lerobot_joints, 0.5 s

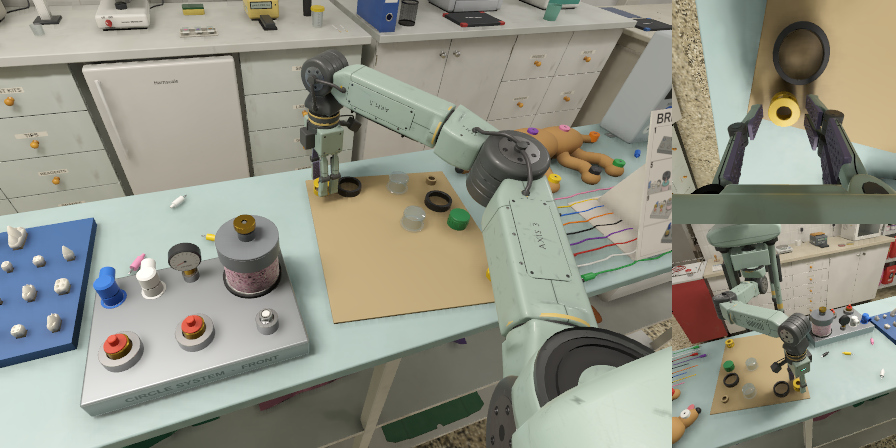R joints 29 101 -87 68 -81 96 120, 848 67 42, 0 0 -100, -98 -18 0, 54. Torso joints 616. Base. Camera 192 255 558, 68 -24 -69, -28 -96 5
{"j1.pos": 28.6, "j2.pos": 100.6, "j3.pos": -87.4, "j4.pos": 68.1, "j5.pos": -81.1, "j6.pos": 96.3, "j7.pos": 119.7, "grip.pos": 45, "t1.pos": 616.5, "forward.pos": 0.0, "left.pos": 0.0, "turn_left.pos": 0.0}

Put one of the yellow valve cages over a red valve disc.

{"j1.pos": 28.8, "j2.pos": 99.7, "j3.pos": -88.0, "j4.pos": 68.7, "j5.pos": -81.6, "j6.pos": 95.3, "j7.pos": 119.9, "grip.pos": 45, "t1.pos": 616.5, "forward.pos": 0.0, "left.pos": 0.0, "turn_left.pos": 0.0}
